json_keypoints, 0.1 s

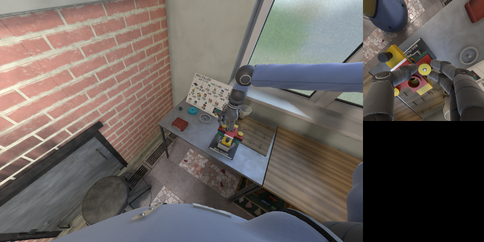R 646 -269 1013, 0 0 -100, 96 29 0, 30, tips 0 -27 177, 15 26 178, -15 25 178. Base. Head 2 50. Camera 134 -5 1670, 64 3 -77, 4 -100 0
{"arm": {"points": [646.2, -269.1, 1133.4, 622.3, -276.1, 1013.3, 670.3, -261.8, 1013.4], "thumb": [0.0, -26.9, 176.5], "index": [15.2, 26.0, 178.1], "middle": [-15.2, 25.4, 177.8]}, "base": [0.0, 0.0, 0.000], "head": [0.036, 0.873]}

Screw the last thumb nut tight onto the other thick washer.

{"arm": {"points": [646.6, -270.3, 1133.9, 628.7, -286.5, 1013.7, 666.3, -253.1, 1014.2], "index": [15.2, 26.1, 178.0], "middle": [-15.2, 25.0, 177.7]}, "base": [-0.1, 0.0, 0.000]}
